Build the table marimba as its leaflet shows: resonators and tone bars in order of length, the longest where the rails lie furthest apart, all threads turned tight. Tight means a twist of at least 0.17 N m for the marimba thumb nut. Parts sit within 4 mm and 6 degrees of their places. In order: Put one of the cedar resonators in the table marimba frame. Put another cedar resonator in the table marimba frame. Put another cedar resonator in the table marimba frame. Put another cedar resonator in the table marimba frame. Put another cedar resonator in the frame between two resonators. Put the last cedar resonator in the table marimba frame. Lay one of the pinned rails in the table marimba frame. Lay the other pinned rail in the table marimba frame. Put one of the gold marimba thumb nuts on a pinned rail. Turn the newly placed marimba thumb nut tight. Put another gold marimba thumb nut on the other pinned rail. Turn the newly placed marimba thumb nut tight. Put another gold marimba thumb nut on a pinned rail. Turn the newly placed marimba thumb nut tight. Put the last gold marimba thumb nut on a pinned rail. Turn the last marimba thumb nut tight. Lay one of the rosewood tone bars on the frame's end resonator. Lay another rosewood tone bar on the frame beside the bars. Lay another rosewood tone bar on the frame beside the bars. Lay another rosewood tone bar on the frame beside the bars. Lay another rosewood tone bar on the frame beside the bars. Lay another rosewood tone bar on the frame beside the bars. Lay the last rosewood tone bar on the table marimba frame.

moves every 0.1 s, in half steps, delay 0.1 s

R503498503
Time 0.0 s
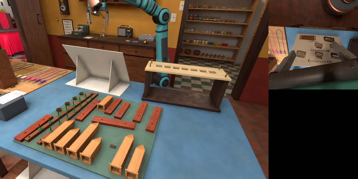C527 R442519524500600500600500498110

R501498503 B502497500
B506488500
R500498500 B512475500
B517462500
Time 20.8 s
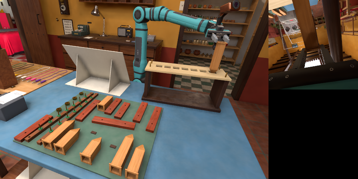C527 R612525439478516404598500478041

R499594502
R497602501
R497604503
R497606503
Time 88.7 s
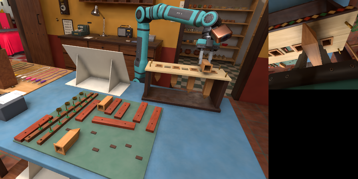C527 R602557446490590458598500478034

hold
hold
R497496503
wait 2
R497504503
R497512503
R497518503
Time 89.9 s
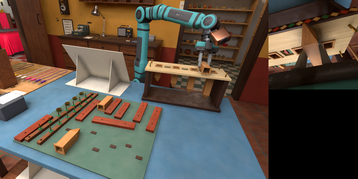C527 R602560446490590458598500478034

hold
hold
R499498502500500500518
hold
hold
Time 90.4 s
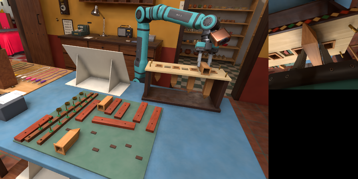C527 R602561446490590458598500478050

hold
R496498494507500498500
R492496476519500495500
R488496459533500492500
R486496447540500490500
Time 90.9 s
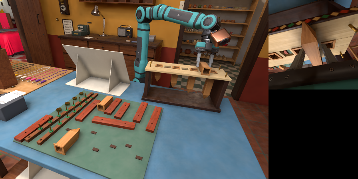C527 R601561445491592461598500479052

R485494445545500490500
R485494445545500490500
R485492445545500490500
R485492447544500492500
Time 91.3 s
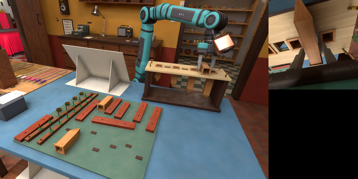C527 R599560436496599484598500478052

R487492452540500492500
R489494461533500494500
R493494474521500495500
R494494487512500496500
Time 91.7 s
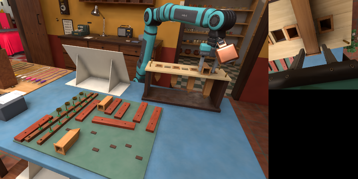C527 R597560427501600507598500478052

hold
hold
hold
hold
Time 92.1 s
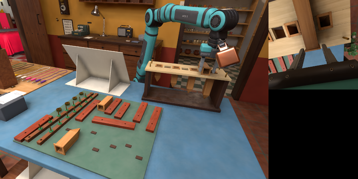C527 R597559426503599512598500478052

R499498502500500500494
hold
hold
R497498501500500500494
hold
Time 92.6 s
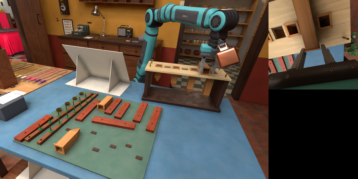C527 R597559425503599513598500478046

R497498501500500500494
hold
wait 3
R499470504497500501500
R499440504497502503500
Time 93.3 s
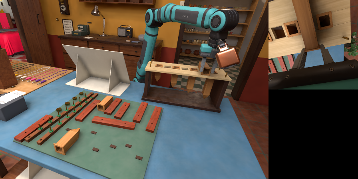C527 R597559425503599513598500478041

R497404507488504508500
R496388509481508516500
R497398514470510521500
R496418516464512525500
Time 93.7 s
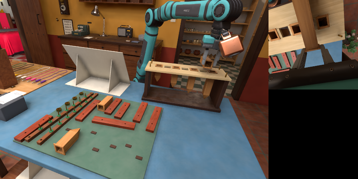C527 R597548426499600508597503476041

R496442516460512525500
R496458516458512524500
R496466516456510524500
R495468517454508523500
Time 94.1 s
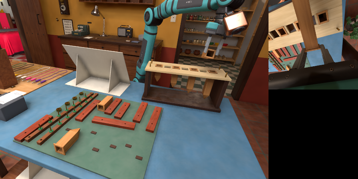C527 R597537428485598487594510468041

R495468517454506523500
R495468517453504520500
R496468516454502518500
R498466516452500518500
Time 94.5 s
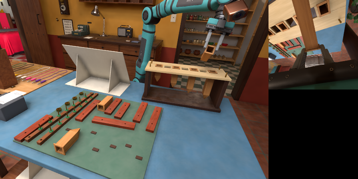C527 R596532430472589464591513461041

R500466517451498515500
R502466518451496515500
R503468520450494512500
R505468521451492511500
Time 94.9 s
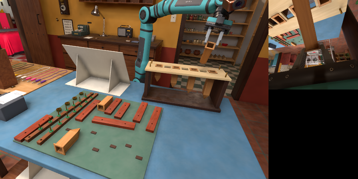C527 R596527433464573442590511458041

R506468522451488509500
R508468523453486510500
R509470525453482510500
R511472526454480508500
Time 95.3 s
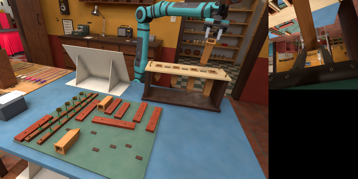C527 R598522436464552423592506461041

R511474528454478508500
R511482526457478507500
R510500523464480505500
R507518520473482504500
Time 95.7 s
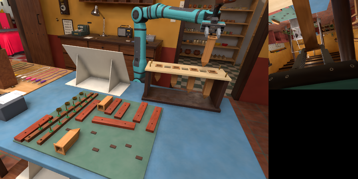C527 R600518440471528408596501471041

R503520514484488502500
hold
hold
R499498502
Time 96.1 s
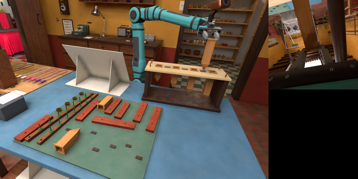C527 R601521442478516404598500478041

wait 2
R497522501498500499500
R497550501
R497578501
R499592502
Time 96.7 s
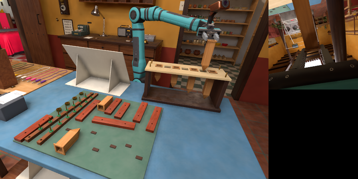C527 R601524442479516404598500478041

R499602504
R499610504
R499614502
R499612502
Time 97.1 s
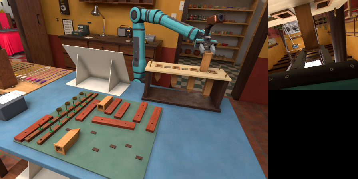C527 R601540442479515404598500478041

R497598501
R497578503
R497548503
hold
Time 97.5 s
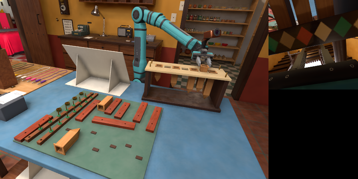C527 R601557442479515403598500479041

hold
hold
hold
R499498502500500500510
R499498502500500500507
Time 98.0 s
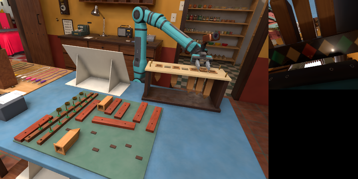C527 R601560442479516404598500478041

hold
hold
R497482501
R496456500
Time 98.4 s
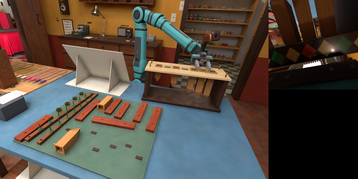C527 R601560442479516404598500478048

R480428496504504501500
R455406489509512504500
R424410481517520507496
R395434472524526510500
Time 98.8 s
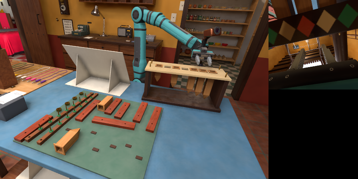C527 R599552441477518404597501476048

R378466467531530510500
R370490464535532509500
R369506461538532508500
R370516464539530509500
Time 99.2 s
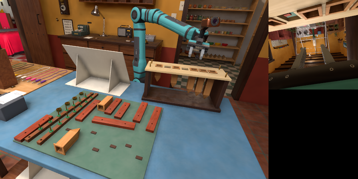C527 R581544436461530413592511463044

R372524465540528507500
R373528467542526504500
R374534470542524502500
R376538471544522498500
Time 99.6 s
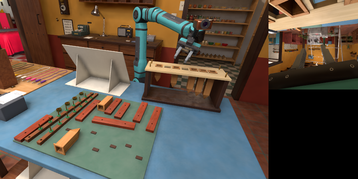C527 R560547430447547429585524453044

R378544471545520496500
R380546472545520494500
R382550473546518492500
R382554473546516488500
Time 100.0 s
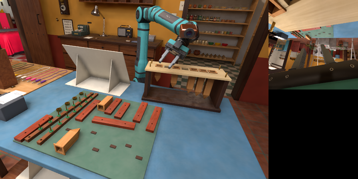C527 R541554425441563449580534451044

R382556473545514483500
R382558473544512481500
R382560471543510478500
R382562471540508475500
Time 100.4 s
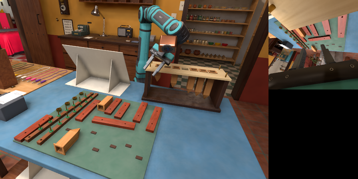C527 R522563420444578472579540454044

R383564469537506472500
R383564469534504468500
R386564468531502465500
R387562466528500462500
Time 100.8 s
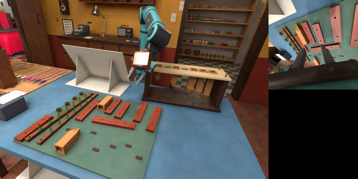C527 R503574415456590493583537459044

R387564466524498460500
R387562464521496459500
R390564463514494458500
R392568462511494457500
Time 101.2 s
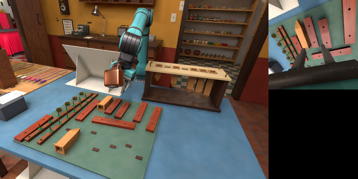C527 R484584409477597507591524465044

R406570467506494462500
R424568474504494469500
R451556483501496481500
R475532492
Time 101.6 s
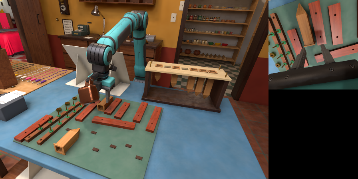C527 R468596403499599512595504469044

hold
hold
hold
hold
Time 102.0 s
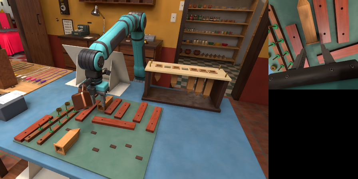C527 R465600402503599511595500469044

hold
hold
R506496502
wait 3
R502498501
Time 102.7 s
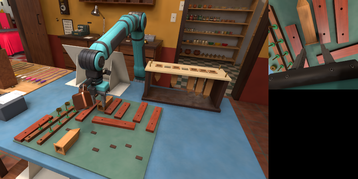C527 R465600402503599512595501470044

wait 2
R502506501
R499516502
R500526504
R502530507
R505526510
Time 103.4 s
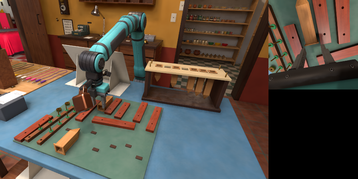C527 R465603402503599512595501469044

R506522513
R504514512
hold
hold
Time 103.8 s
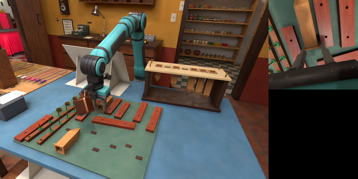C527 R466607404503599512595501470044

hold
R503498503500500500494
hold
hold
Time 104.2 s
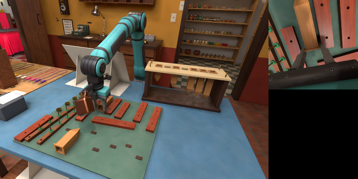C527 R466607404503599512595500469042

R502498501500500500494
hold
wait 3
R501470503
R501440503
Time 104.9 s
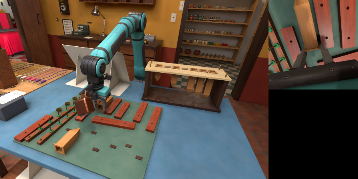C527 R466607404503599512595500469041

R503400503
R507374503499500502500
R513360505498500506500
R522356509496502509500
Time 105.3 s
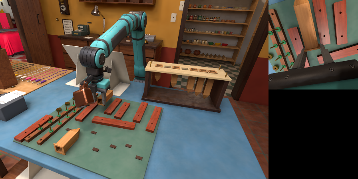C527 R466595404503599511595500469041

R531358514493504517500
R541362521491506522500
R552368527489508528500
R563374531486508531500
